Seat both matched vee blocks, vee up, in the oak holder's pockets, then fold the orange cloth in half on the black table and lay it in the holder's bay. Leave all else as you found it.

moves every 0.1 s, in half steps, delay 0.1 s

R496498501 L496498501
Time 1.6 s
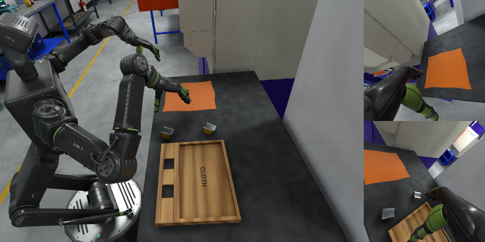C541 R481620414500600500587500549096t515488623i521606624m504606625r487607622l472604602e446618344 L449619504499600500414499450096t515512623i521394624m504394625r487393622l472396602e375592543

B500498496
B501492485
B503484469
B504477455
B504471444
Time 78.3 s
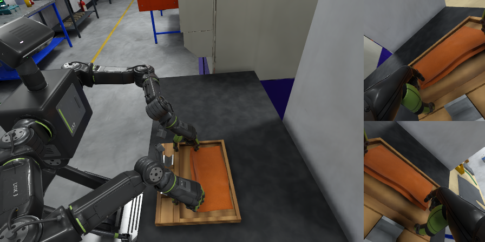C541 R493667341493600500600507501042t515507624i515586625m506544574r490540566l479539560e412612293 L492667400492600500400492498042t515492625i515414625m506457574r490459566l479461560e448620473

R490498501 L490498501
R490498501 L490498501
R490498501 L490498501
R490498501 L490498503
R490494501 L490496503
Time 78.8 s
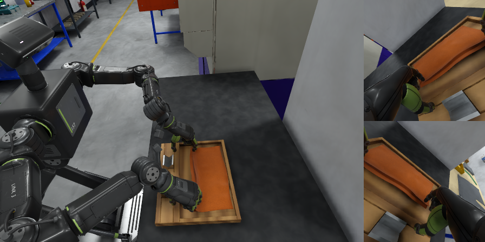C541 R491667341493600500600507501042t515508624i515586625m506544574r490540566l479539560e411612292 L490667399492600500400492498042t515492625i515414625m506457574r490460566l479461560e448621474

R484482503 L482484501
R476468503 L475468501499500498500
R473456502499500498500 L473454502501500496500
R475444499500500492500 L477444501500500492500e503466501
R482432501500500485500 L482432501500500485500
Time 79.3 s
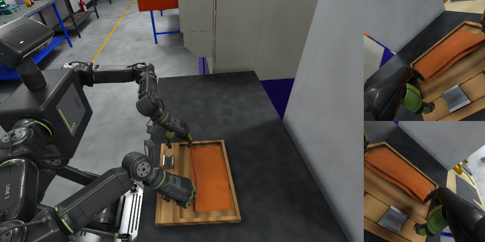C541 R486660341495600500600505501042t515508624i515586625m506544574r490540566l479539560e407611290 L485660399494600500400494498042t515492625i515414625m506457574r490460566l479461560e448618475

R485426500501500483500 L484426503500500481500
R488434502500500485500 L488436502501500483500
R492452502500500487500 L492454502501500489500
R497474503 L496476501
L498490501499500498500
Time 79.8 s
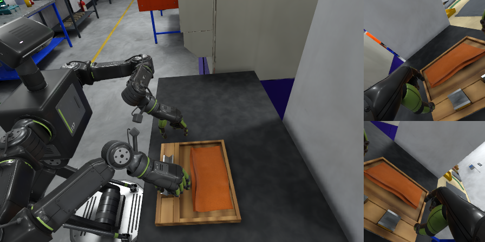C541 R484644341508600500600492501042t515508624i515586625m506544574r490540566l479539560e401608288 L483645399508600500400508498042t515492625i515414625m506457574r490460566l479461560e448609475

hold
hold
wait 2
L497498505
R497498503 L498498507
hold
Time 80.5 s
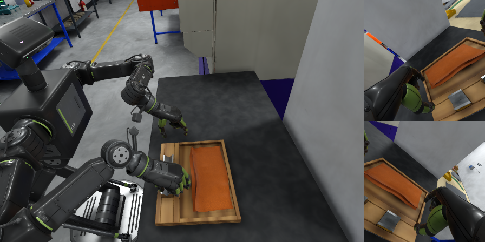C541 R484644341508600500600492501042t515508624i515586625m506544574r490540566l479539560e401608287 L483645399508600500400508498042t515492625i515414625m506457574r490460566l479461560e448609475

hold
hold
hold
hold
hold
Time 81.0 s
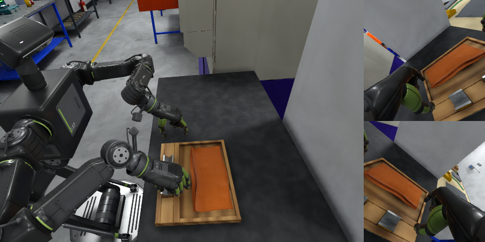C541 R484644341508600500600492501042t515508624i515586625m506544574r490540566l479539560e401608287 L483645400508600500400508498042t515492625i515414625m506457574r490460566l479461560e448609476

hold
hold
hold
hold
hold
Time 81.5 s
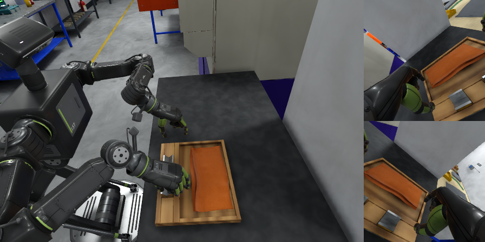C541 R484644341508600500600492501042t515508624i515586625m506544574r490540566l479539560e401608287 L483645400508600500400508498042t515492625i515414625m506457574r490460566l479461560e448609476

done
